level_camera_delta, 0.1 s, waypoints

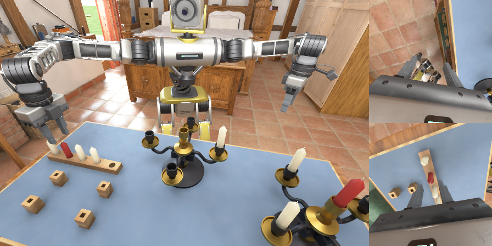R -397 359 420, 0 100 0, 29 0 96, 38. L 395 323 569, 0 100 0, -67 0 -74, 67. Base. Camera 488, 1 59 81, 100 -1 0

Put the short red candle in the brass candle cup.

R500530500501502500500 L501500500500501500500 B500500500
